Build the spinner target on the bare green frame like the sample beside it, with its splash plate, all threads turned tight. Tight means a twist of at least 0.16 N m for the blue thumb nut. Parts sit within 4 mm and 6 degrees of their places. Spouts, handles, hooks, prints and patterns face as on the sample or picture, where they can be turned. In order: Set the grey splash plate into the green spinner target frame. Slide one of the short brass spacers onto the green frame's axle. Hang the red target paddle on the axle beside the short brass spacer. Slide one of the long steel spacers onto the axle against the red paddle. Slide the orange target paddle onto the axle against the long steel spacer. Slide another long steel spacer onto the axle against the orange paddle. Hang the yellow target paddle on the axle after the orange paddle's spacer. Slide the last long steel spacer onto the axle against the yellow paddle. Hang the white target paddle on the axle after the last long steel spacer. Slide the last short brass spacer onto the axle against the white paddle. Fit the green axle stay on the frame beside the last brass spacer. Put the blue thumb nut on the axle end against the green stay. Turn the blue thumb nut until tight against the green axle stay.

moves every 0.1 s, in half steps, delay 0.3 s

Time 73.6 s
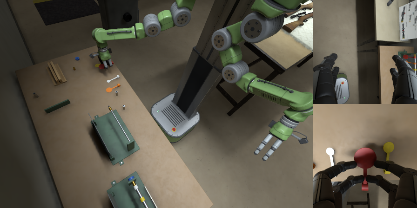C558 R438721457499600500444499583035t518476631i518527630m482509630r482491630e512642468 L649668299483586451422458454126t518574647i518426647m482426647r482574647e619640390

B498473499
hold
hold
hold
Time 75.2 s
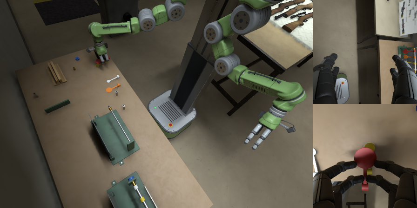C558 R430721467498600499441500581035t518476631i518527630m482509630r482491630e506642479 L641668310483586451422458454126t518574647i518426647m482426647r482574647e612640401

R516478457496448516500
R519478451496446516500
R522480447497446518500
R522482444498446520500
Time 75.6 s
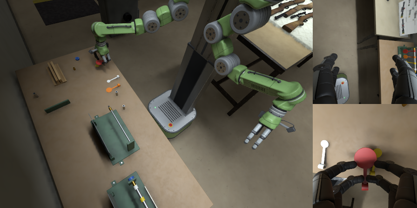C558 R432717461491600496423496564035t518476630i518527630m482510630r482491630e511643479 L641667311483586451422458454126t518574647i518426647m482426647r482574647e612640401

R521484445500446519500
R521484445501446521500
R522486444503446521500
R524488443505448523500
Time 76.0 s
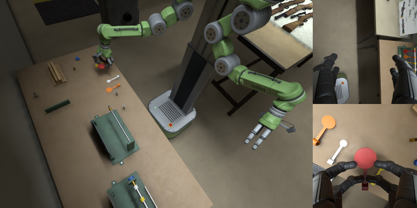C558 R436713450481598489406485530035t518476630i518527630m482510630r482491630e520646479 L641668310483586451422458454126t518574647i518426647m482426647r482574647e612640401

R523488442505448523500
R523488442506448525500
R522488440507450524500
R522490440508450525500
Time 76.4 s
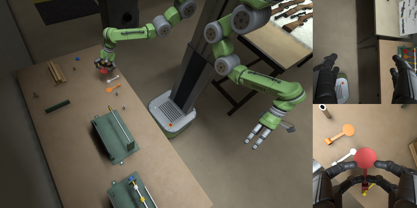C558 R440710436470594482406468488035t518476630i518527630m482510630r482491630e529649478 L641668310483586451422458454126t518574647i518426647m482426647r482574647e612640401

R524492439509450527500
R524492439510452529500
R524492439512452528500
R522492440515452528500
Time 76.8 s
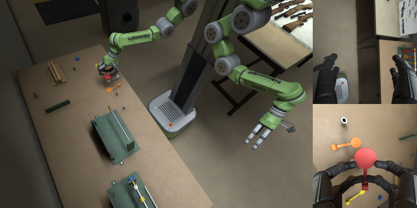C558 R444708423461589476424454454035t518476630i518527630m482510630r482491630e534651479 L641668310483586451422458454126t518574647i518426647m482426647r482574647e612640401

R521494438516454530500
R523494437516456530500
R523494437517456532500
R521494438517456532500
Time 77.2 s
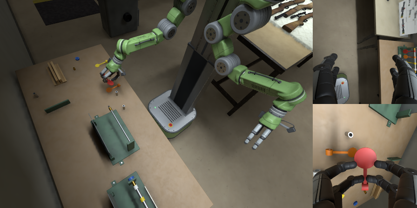C558 R449707410452583471454448428035t518476630i518527630m482510630r482491630e537653478 L641668310483586451422458454126t518574647i518426647m482426647r482574647e612640401

R522498440520456533500
R521500438521458534500
R523502437521460534500
R523502437521462534500
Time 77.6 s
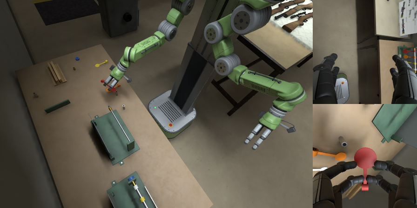C558 R453706397444576465491453412035t518476630i518527630m482510630r482491630e538654477 L641668310483586451422458454126t518574647i518426647m482426647r482574647e612640401

R521502438523462535500
R519508442524464537500
R517512443523466535500
R516514449521470531500
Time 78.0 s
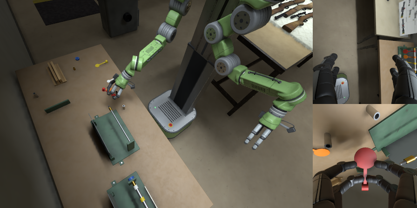C558 R457706383437567460526470408035t518476630i518527630m482510630r482491630e537656473 L641668310483586451422458454126t518574647i518426647m482426647r482574647e612640401

R514514457519474528500
R509514469516480523500
R505512478512486516500
R503508489505492509500
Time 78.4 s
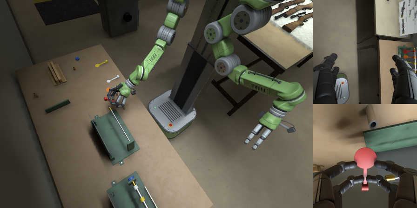C558 R459709373432559457548491413035t518476630i518527630m482510630r482491630e536656468 L641668310483586451422458454126t518574647i518426647m482426647r482574647e612640401

R503504498502496503500
R503500501
hold
R499500503501500502500
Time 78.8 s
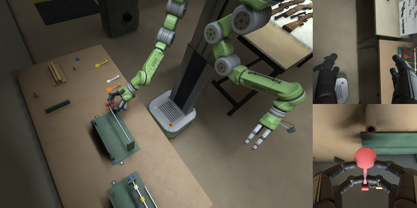C558 R460711368430556455556503417035t518476630i518527630m482510630r482491630e535656464 L641668310483586451422458454126t518574647i518426647m482426647r482574647e612640401

hold
R501498502
R501498502
hold
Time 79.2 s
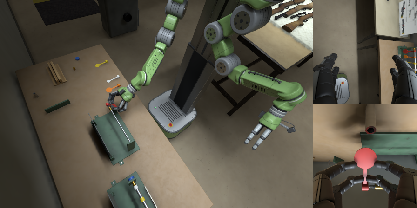C558 R460712368430555455556504417035t518476630i518527630m482510630r482491630e535656464 L641668310483586451422458454126t518574647i518426647m482426647r482574647e612640401

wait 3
R500498504
R499500505
hold
R500498504
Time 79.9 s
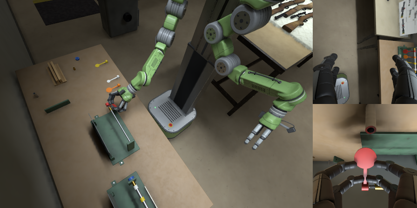C558 R460711368430555455556504417035t518476630i518527630m482510630r482491630e535656464 L641668310483586451422458454126t518574647i518426647m482426647r482574647e612640401

hold
hold
hold
R499498503497498499500
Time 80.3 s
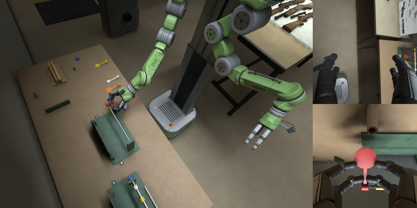C558 R460712368430555455556504417035t518476630i518527630m482510630r482491630e535657464 L641668310483586451422458454126t518574647i518426647m482426647r482574647e612640401

hold
R500496504498496501500
R504494502498496501500
R506496499
R506498494
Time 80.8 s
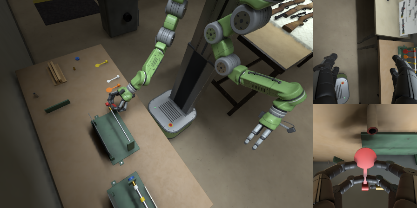C558 R460711368430555454557503418035t518476630i518527630m482510630r482491630e535657465 L641668310483586451422458454126t518574647i518426647m482426647r482574647e612640401

R506498494t500504499i500495498
R505498497
R503498498
hold
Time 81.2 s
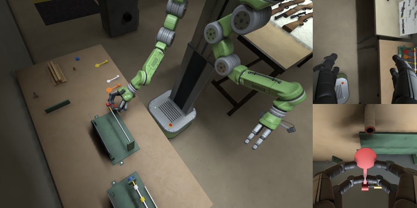C558 R461711367431555453558503419035t518476630i518527630m482510630r482491630e536657465 L641668310483586451422458454126t518574647i518426647m482426647r482574647e612640401

hold
hold
R503498498
R506498494
R512498488
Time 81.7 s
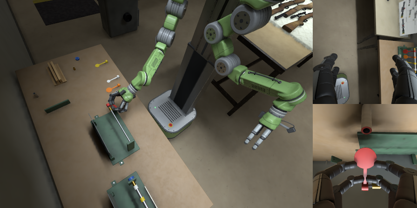C558 R461711367431555453558503419035t518476630i518527630m482509630r482491630e535657464 L641668310483586451422458454126t518574647i518426647m482426647r482574647e612640401

R514498485
R515498482
R515496482t500503499i500496499m500498499r500503498
R510498489t500501500i500499500m500499500r500501500
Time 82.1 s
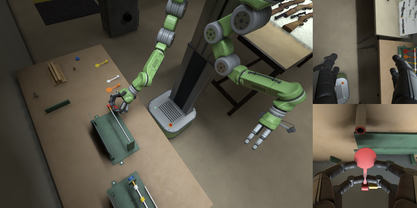C558 R463711364431555453558503419035t518476631i518527630m482509630r482490630e535656462 L641668310483586451422458454126t518574647i518426647m482426647r482574647e612640401

R506498494t500499500i500501500m500501500r500499500
Rt500498500r500498500
Ri500502500m500502500
Ri500501500
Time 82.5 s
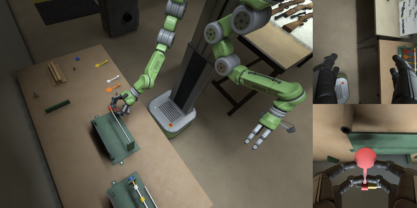C558 R465711361431555453558503419036t518476631i518528630m482510631r482490630e535656460 L641668310483586451422458454126t518574647i518426647m482426647r482574647e612640401

Rt500503500i500499500m500506500r500494500
Rt500505500i500498500m500509500r500492500
Ri500496500
Ri500496500
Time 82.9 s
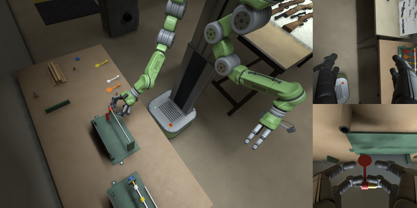C558 R465711361431555453558503419039t518474631i518529630m482511631r482488630e535656460 L641668310483586451422458454126t518574647i518426647m482426647r482574647e612640401

Rt500501500i500495500r500498500
Rt500501500i500496500
Ri500496500
hold
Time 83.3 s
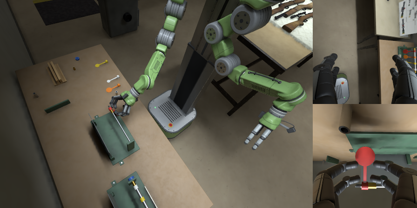C558 R465711361431555453558503419030t518479631i518525630m482519631r482481630e535656460 L641668310483586451422458454126t518574647i518426647m482426647r482574647e612640401

hold
hold
hold
hold
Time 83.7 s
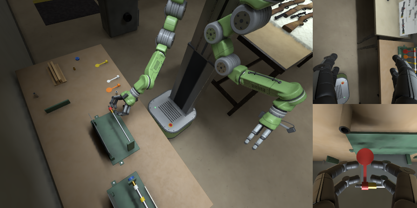C558 R465711361431555453558503419025t518480631i518521630m482520631r482480631e535656460 L641668310483586451422458454126t518574647i518426647m482426647r482574647e612640401

hold
R503496505
R507492508497500499500
R515486514
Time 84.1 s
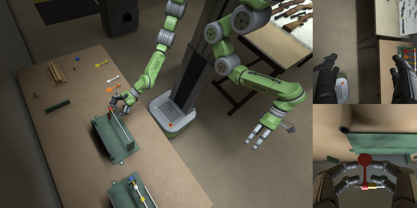C558 R465711361431555453558503419024t518480631i518520630m482520631r482480631e535656460 L641668310483586451422458454126t518574647i518426647m482426647r482574647e612640401

R523478519495502496500m500499500r500501500
R528474523488506488500i500499500
R529472525480512482500
R523476523473518474500
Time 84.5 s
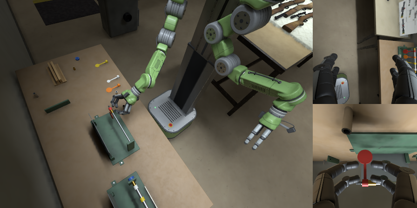C558 R467710362431554452558502419024t518480631i518520630m482520631r482480631e536656462 L641668310483586451422458454126t518574647i518426647m482426647r482574647e612640401

R518480517469522468500
R511484514467524464500
R507488512466524462500m500501500
R505488509466526462500
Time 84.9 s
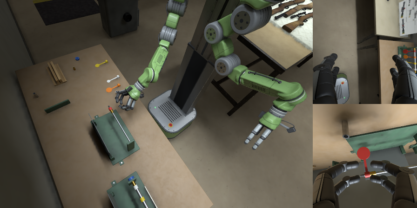C558 R473705366435557450549481415023t518480631i518520630m482519631r482481630e539657469 L641668310483586451422458454126t518574647i518426647m482426647r482574647e612640401

R505490509468526463500
R503490510470526462500
R503492510470526462500
R502494508470526462500
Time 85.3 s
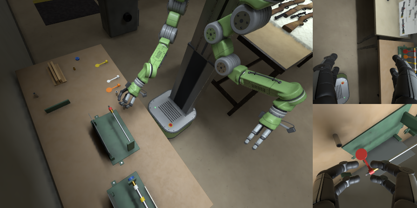C558 R475702368442561447520447417023t518480631i518519630m482520631r482481630e540656473 L641668310483586451422458454126t518574647i518426647m482426647r482574647e612640401

R501494506472528461500
R500496507473528460500
R500498507473528460500
R500498507473528460500
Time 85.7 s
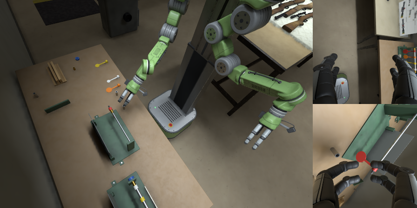C558 R476701369449565444488430430023t518480631i518519630m482520631r482481630e540656475 L641668310483586451422458454126t518574647i518426647m482426647r482574647e612640401

R500498504476528461500
R499500505478530460500
R499502505478530460500
R499502505478530460500
